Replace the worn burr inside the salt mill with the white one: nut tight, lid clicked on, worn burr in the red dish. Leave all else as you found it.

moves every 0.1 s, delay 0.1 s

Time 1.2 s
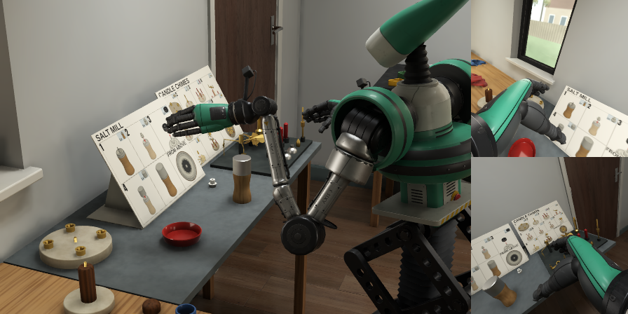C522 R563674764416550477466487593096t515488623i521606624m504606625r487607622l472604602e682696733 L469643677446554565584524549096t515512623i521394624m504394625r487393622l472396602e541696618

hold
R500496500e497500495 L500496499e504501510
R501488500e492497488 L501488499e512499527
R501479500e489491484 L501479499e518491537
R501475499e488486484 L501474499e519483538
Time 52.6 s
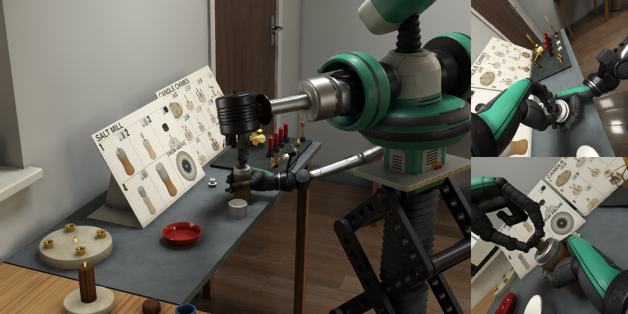C522 R497709723419510443442495581000t515535621i521558623m505540614r488550619l471591609e628681744 L503690729500600499490499400018t514471624i524438625m506439624r490459557l478459552e501621625

L502499500500460501500
Rr501498499l501501500 L502499501500458501500r499499499e493498514
L501499501500453501500
L500498501500448501500
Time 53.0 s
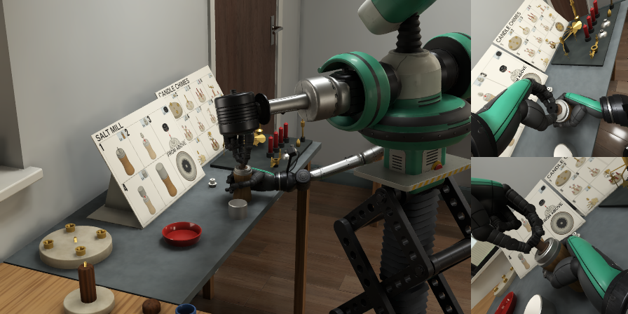C522 R497709723419509443442495581000t515535621i521558623m505539615r488550619l472592608e628681744 L503690729501600500555499417018t514471624i524437625m506439625r490458556l478458551e501621626

Rt501529488i499487496m500497498l500501500 L501499501500445501500
L501499502499444501500
Rr500499499l500502499 L501499501499444500500
Ri500488497l500503499 L501499501499445500500e499510556
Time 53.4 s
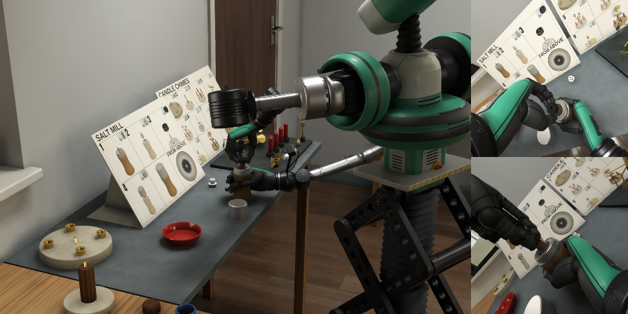C522 R497710724419510442442496581000t515535621i521558623m505540615r488550619l472593608e628681744 L503690729501600501598499483018t514471624i524437625m506439625r490458556l478458551e496624644

Rt500529488i499486496m500496497l500494502 L501498501498454501500
L501498501498465501500
Ri499485495r500499500l499496502 L501499501499480500500
L500499501499492500500t505484495m500508496r500499500
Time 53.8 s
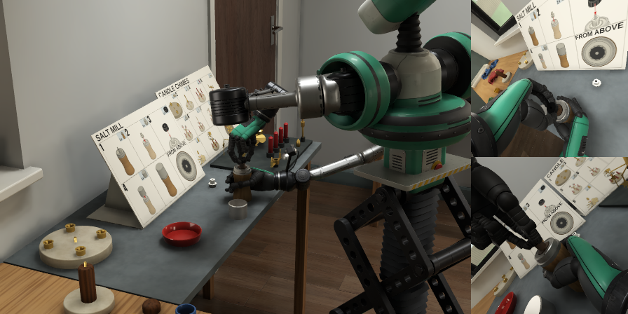C522 R497709724419510442442496581000t515536621i520559624m505540615r488550619l472589609e628680744 L504690729500600500590499543018t514471624i524437625m506438625r490458556l478458551e496628662

Ri500484495l500501499
Ri500486496l501501499
L501498500500501500500t503486496i499507498m500507497
L501499501500504500500t501494499i500503499m500503499
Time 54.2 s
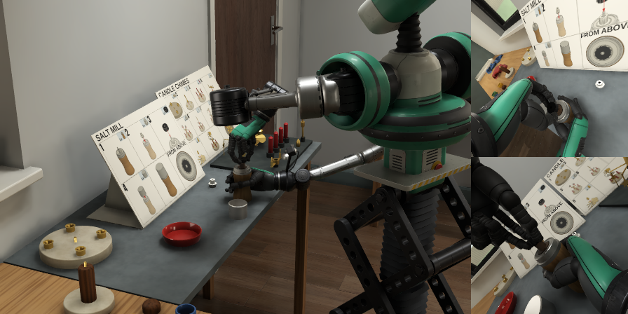C522 R497710724419510442442496581000t516535621i521559624m505539615r488550619l472590609e628680744 L503690729500600500589500546018t515471624i524437625m506439625r490457556l478458551e496629664

Ri499484495l500502499 L500499501500509500500t499500500i500499500m500499500
Ri499485495 L500499500500523500500t500501500m500499500
L501499500500540501500t500502500i500499500m500498500e496488468
Ri500484494m500497498l500503499 L501499500500550501500t500502500i500498500m500498500
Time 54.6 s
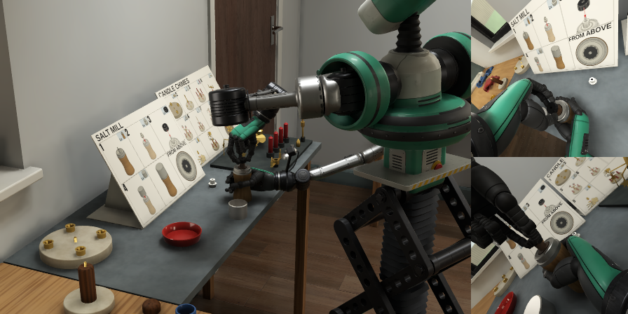C522 R497710724419510442442496581000t516535621i520559623m505539615r488550619l472590609e628680744 L503690729501600500597499523022t515472624i524435625m506437626r490457556l478458551e496628660

L501499500500552500500t500504500i500496500m500495500r500501500
L501499499500552500500t500504500i500496500m500493499r500500503l500500503
L501499499501552500500i500497500m500495500r500502506l501502505
Ri500486496r500500501l500501499 L501499499501552499500t500501500r500501504l501502506
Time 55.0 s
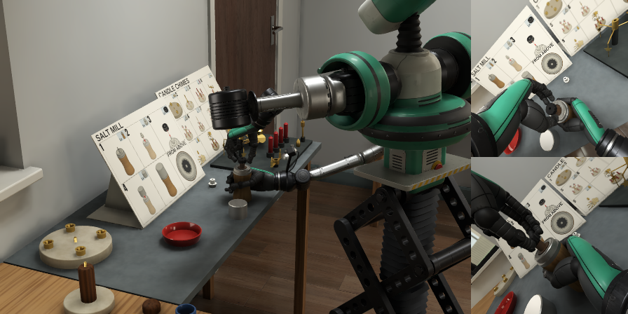C522 R497710723419510442442496581000t515535621i520557622m505540615r488551619l472593608e628680744 L504690729500600499586500448031t515476624i524431625m506430625r490457558l478458553e496623641

L501500499500550499500r500502504
L500500499501546499500r500502503
Rt501529488i499486496r500497499 L499500499501542499500r500501503l500500502
L499499500501539499500r500500502
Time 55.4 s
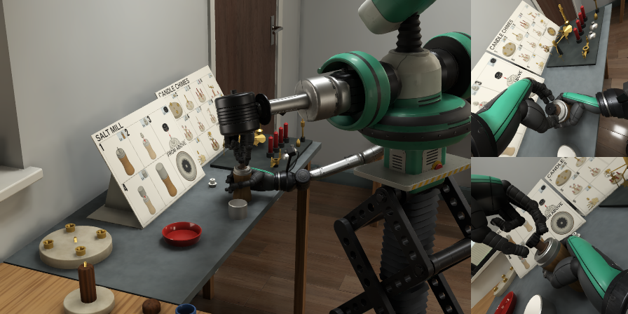C522 R497710723419510442442495581000t515535621i522558623m505540615r488552620l473593608e628680744 L504690729500600499531499405033t515477624i524430625m506429626r490460564l479460558e501621625

L499499500501539499500r500500502l500501501
L499500500500539499500r500500501
L500500500500540499500e493498515
L501499500500543499500
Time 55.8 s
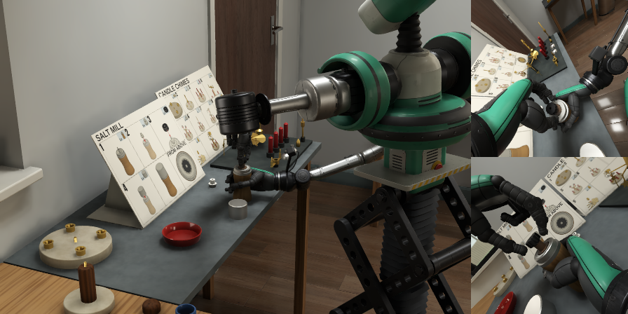C522 R497710723419510442442496581000t515535621i522559624m505540615r488551620l473593608e628680744 L503690729499600499474499404033t515477624i524430625m506429626r490460566l478461559e501621625

Ri498484495m500498499r500498499 L500499501500547499500
L500500500500550499500
L500500500500552499500
L500500500500552499500e492503548
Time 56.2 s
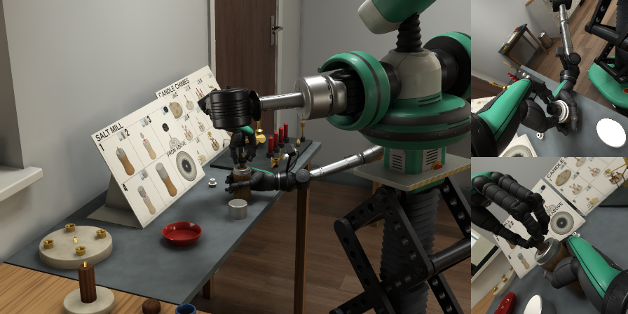C522 R497710723419510442442496581000t515535621i520559624m505540615r488551620l472592608e628680744 L503690729499600500418499443033t515477624i524430625m506429626r490460566l478461559e497622637

L500500500499552499500
L500499500499552500500
L501499500499553500500e502500546
Ri500484494r500499500l500503499 L501500500499553501500
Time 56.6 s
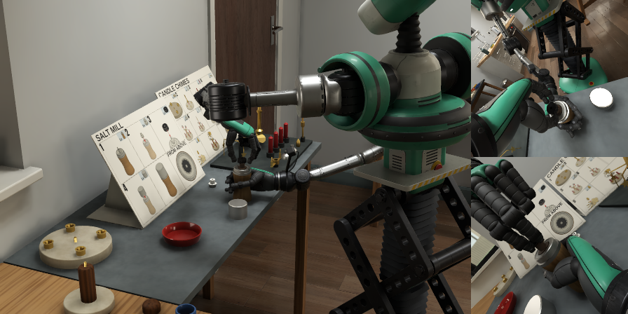C522 R497710723419510442442496581000t515535621i520559624m505540615r488551620l472592608e628681744 L503690729500600501401500516033t515477624i524430625m506429626r490460566l478461559e495623656

L500499500499550501500
Rl501504498 L500500500499541501500
Ri500486496l501504498 L500499500499531501500e503496518
L500499499498517501500
